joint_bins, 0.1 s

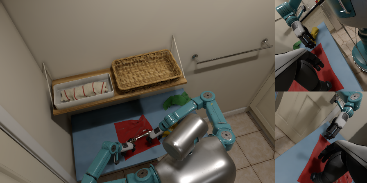R joints 95 27 -96 124 66 -52 22, 369 33 60, 0 0 -100, 15 99 0, 43, tips 15 18 124, 21 76 125, 4 76 126. L joints 69 79 -68 131 101 -55 -42, 368 230 57, 1 0 -100, -11 99 0, 44, tips 15 -17 124, 21 -77 126, 4 -76 125. Torso joints 203. Base. Camera -146 358 1386, 56 -24 -79, -43 -90 -3

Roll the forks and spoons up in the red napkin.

127 128 127 127 127 129 127 116 128 128 128 128 128 128 128 128 128 127 127 127 128 127 129 128 116 128 128 128 128 128 128 128 128 128 128 128 128 128
